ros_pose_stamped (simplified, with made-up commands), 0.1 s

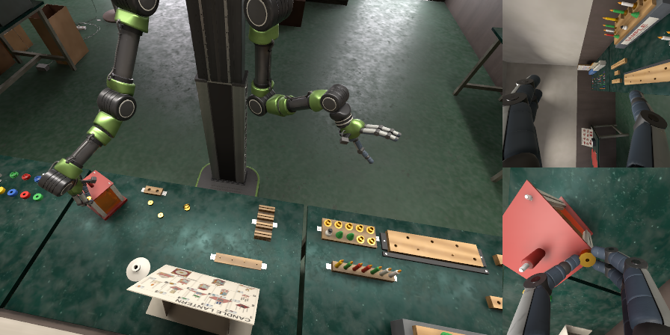R 543 -451 186, 1 0 -100, 87 49 1, 16, tips 0 -17 145, 12 16 146, -12 16 146. L 339 664 512, 49 86 -14, -8 -12 -99, 126, tips 0 75 145, 12 -74 147, -12 -74 147. Base. Camera 966 296 1176, -58 -7 -81, -16 99 3
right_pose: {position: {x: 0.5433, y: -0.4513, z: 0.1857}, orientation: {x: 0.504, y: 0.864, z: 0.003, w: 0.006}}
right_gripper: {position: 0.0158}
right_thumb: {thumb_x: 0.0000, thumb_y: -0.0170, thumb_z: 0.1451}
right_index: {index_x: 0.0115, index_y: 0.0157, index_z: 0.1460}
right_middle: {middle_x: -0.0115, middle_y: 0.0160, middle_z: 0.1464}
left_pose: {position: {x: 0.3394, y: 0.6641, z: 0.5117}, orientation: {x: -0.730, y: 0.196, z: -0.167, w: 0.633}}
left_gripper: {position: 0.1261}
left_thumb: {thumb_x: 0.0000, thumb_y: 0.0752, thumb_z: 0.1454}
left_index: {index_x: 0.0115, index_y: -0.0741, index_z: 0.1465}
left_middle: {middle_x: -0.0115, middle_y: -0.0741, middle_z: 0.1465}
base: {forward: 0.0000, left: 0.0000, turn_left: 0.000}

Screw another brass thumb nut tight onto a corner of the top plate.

right_pose: {position: {x: 0.5427, y: -0.4500, z: 0.1859}, orientation: {x: 0.722, y: 0.692, z: 0.000, w: 0.000}}
right_gripper: {position: 0.0013}
right_thumb: {thumb_x: 0.0000, thumb_y: -0.0085, thumb_z: 0.1422}
right_index: {index_x: 0.0115, index_y: 0.0101, index_z: 0.1442}
right_middle: {middle_x: -0.0115, middle_y: 0.0100, middle_z: 0.1445}
left_pose: {position: {x: 0.3396, y: 0.6637, z: 0.5118}, orientation: {x: -0.730, y: 0.197, z: -0.167, w: 0.633}}
